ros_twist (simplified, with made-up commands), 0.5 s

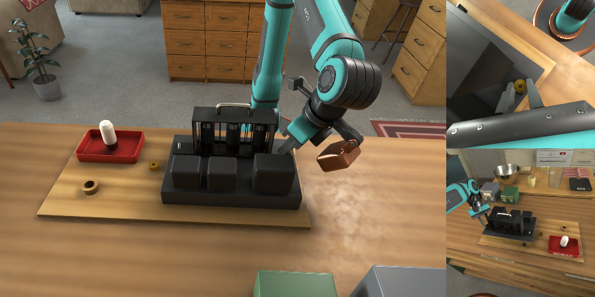R 575 87 80, -21 -32 -92, -85 52 1, 24. Base. Camera 1117 36 547, -72 -14 -68, -21 98 2

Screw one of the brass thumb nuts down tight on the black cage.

twist: {linear: {x: -0.004, y: 0.001, z: -0.001}, angular: {x: 0.00, y: 0.00, z: 0.81}}
gripper: {position: 0.039}
cmd_vel: {linear: {x: 0.000, y: 0.000}, angular: {z: 0.000}}
